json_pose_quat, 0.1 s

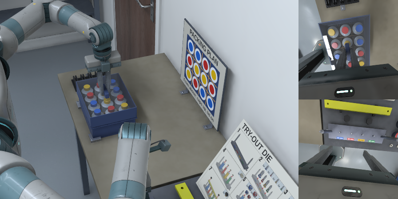R 417 -315 216, 0 0 -100, 0 -100 0, 128. L 470 302 139, 0 0 -100, 100 5 0, 16. Base. Camera 210 -1056 1228, 24 73 -64, 95 -30 1
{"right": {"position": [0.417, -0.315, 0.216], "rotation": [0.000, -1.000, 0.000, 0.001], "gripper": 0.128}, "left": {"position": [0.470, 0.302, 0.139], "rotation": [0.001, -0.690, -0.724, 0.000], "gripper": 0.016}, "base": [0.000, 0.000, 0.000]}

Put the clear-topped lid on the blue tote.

{"left": {"position": [0.470, 0.302, 0.138], "rotation": [-0.004, -0.690, -0.724, -0.002], "gripper": 0.009}}
